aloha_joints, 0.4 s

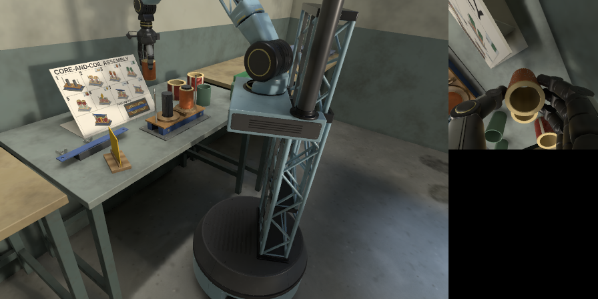R joints 32 40 -4 90 4 50 22, 662 -430 993, 1 -1 -100, 50 -86 1, 65, tips 0 -42 176, 30 34 177, 0 46 179, -30 35 178. Torso joints 533. Base. Camera 137 994 1394, 4 -85 -53, -99 -10 8
[0.566, 0.692, -0.077, 1.568, 0.063, 0.871, 0.377, 0.43, 0.000, -0.042, 0.176, 0.030, 0.034, 0.177, 0.000, 0.046, 0.179, -0.030, 0.035, 0.178, 0.533, 0.000, 0.000, 0.000]

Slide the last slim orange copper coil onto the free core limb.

[0.520, 0.495, -0.085, 1.680, 0.047, 0.957, 0.396, 0.33, 0.000, -0.024, 0.172, 0.030, 0.030, 0.176, 0.000, 0.027, 0.176, -0.030, 0.029, 0.176, 0.533, 0.000, 0.000, 0.000]
